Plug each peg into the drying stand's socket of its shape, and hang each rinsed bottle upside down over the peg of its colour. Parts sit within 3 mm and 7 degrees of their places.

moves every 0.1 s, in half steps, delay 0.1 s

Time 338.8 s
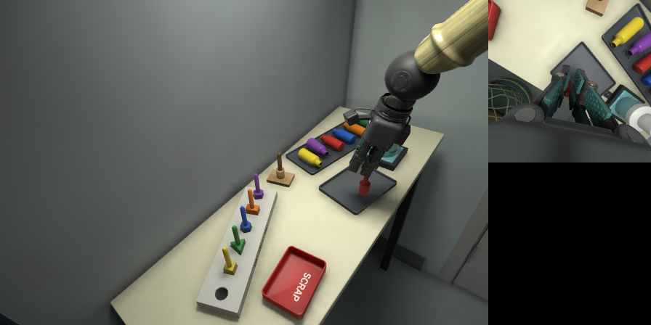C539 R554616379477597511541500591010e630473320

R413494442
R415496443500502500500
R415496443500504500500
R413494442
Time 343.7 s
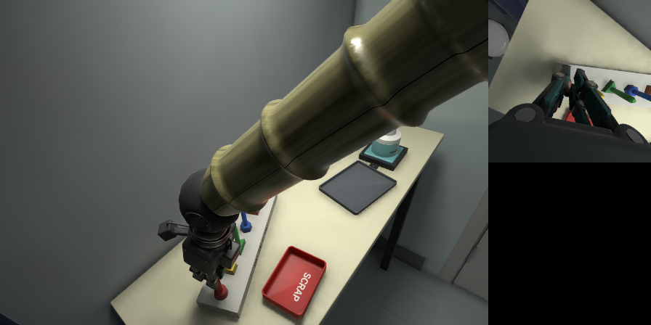C539 R468624323477597511545501589010e566491282

hold
hold
hold
hold
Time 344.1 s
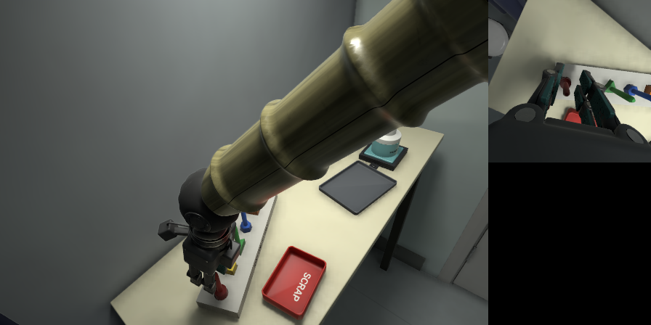C539 R469624323477597512545500589030e566491282

hold
R502480501500502500512
R505458507498506499500
R517440526497510498500
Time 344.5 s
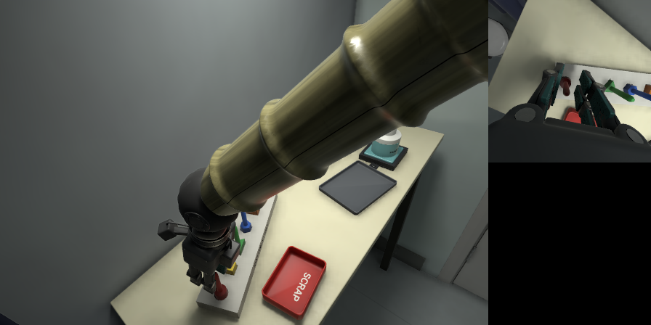C539 R469623323478597512546500589031e567490281

R531438550496514495500
R544454572496514495500
R552478581496514495500
R555494588496512495500
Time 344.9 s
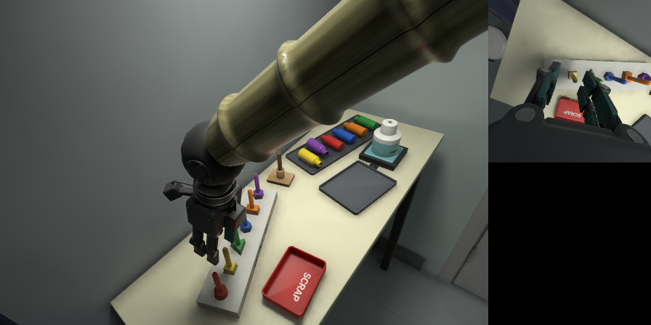C539 R475611334481598511554501584042e574485284

R554502590496512495500
R554508590496512495500
R555508588498512496500
R555508588498512496500
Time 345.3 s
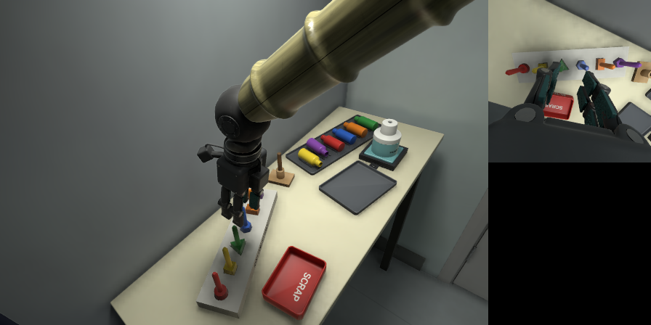C539 R487610353485598509562502579042e579485296

R555506588498510496500
R555506588498510496500
R555508588498512496500
R552506589498512496500
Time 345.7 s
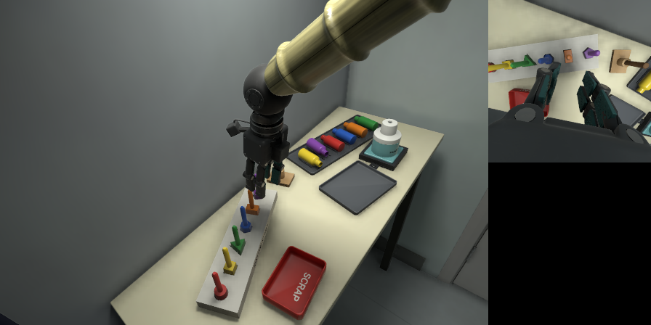C539 R500612373488599508568502573042e585488308

R553506587498512496500
R555506588498512496500
R555508588498510496500
R554506590498510496500
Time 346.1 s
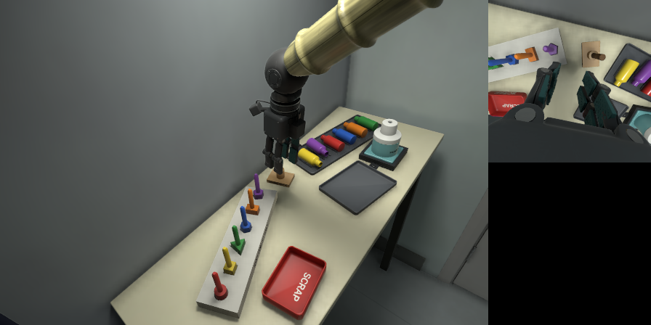C539 R512614393492599506575502566042e590492319

R555508588498512496500
R553508587498512496500
R555506588498512496500
R555508588498512496500
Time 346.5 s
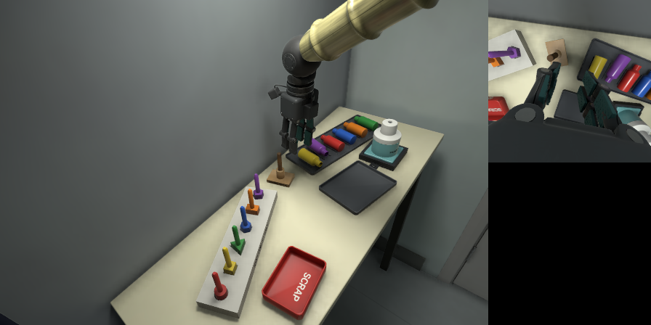C539 R524615413495600504580502560042e594499331

R553512584498512496500
R546522576498510496500
R540530563498510496500
R530538548499510495500
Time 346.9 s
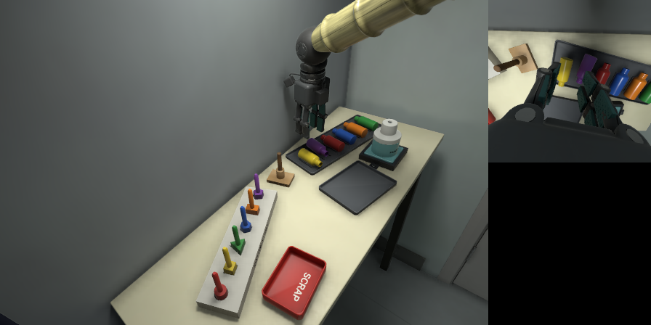C539 R536618431498600501585502552042e598509342

R520546533499508497500
R510544515501506498500
R503536502
R499520497
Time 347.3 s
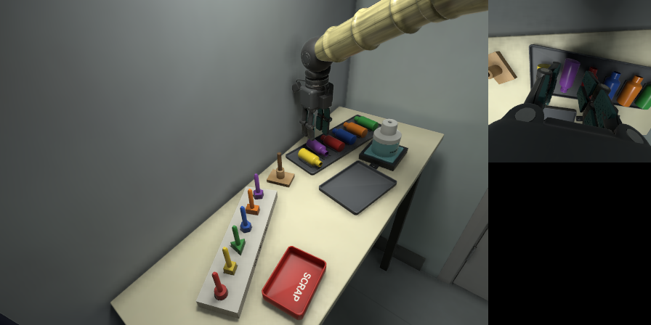C539 R541628440500600500588500547042e597518348

R499508497
hold
hold
hold
